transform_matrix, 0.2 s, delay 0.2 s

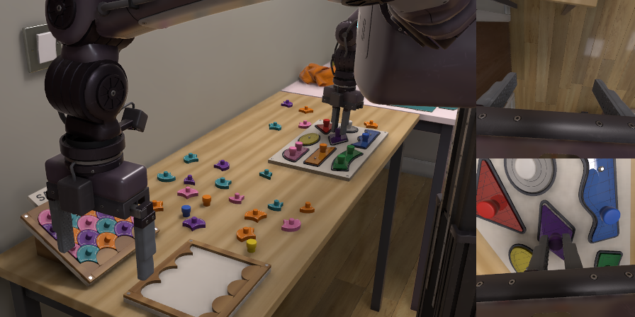R 101 -582 43, 4 6 -100, -80 60 0, 19. L 463 409 235, 0 0 -100, -93 36 0, 110. Base. Camera 251 950 609, 9 -91 -40, -99 -10 1
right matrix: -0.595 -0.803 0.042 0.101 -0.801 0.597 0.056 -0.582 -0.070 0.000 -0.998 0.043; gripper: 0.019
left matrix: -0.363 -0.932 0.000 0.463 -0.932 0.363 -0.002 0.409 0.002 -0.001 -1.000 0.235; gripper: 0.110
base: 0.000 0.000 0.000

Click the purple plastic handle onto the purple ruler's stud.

right matrix: -0.595 -0.803 0.043 0.101 -0.801 0.596 0.057 -0.582 -0.071 -0.001 -0.997 0.040; gripper: 0.000
left matrix: -0.363 -0.932 0.000 0.463 -0.932 0.363 -0.003 0.408 0.003 -0.001 -1.000 0.235
